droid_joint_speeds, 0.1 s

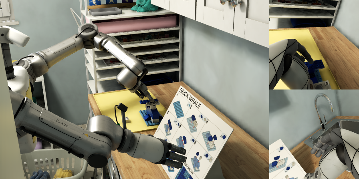R joints 24 133 -56 119 -42 -10 -129, 536 -512 245, 67 47 -57, 57 -82 0, 49, tips 13 18 134, 25 83 135, 7 84 136, -11 84 131. L joints 101 50 -99 99 -119 90 -4, 693 205 109, 64 -8 -77, -3 -100 8, 38, tips 13 -13 128, 16 -88 129, 7 -47 80, -11 -44 71. Torso joints 699. Base. Camera 221 -1362 796, 22 90 -36, 97 -25 -4

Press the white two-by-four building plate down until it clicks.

[-0.06, 0.02, 0.05, 0.01, 0.03, -0.02, -0.01, 0.53, 0.000, 0.000, 0.000, 0.000, 0.000, 0.000, 0.000, 0.000, 0.000, 0.000, 0.000, 0.000, -0.08, 0.04, 0.00, 0.06, -0.08, -0.08, 0.09, 0.64, 0.000, 0.000, 0.000, 0.000, 0.000, 0.000, 0.000, 0.000, 0.000, 0.000, 0.000, 0.000, 0.000, 0.000, 0.000, 0.00]
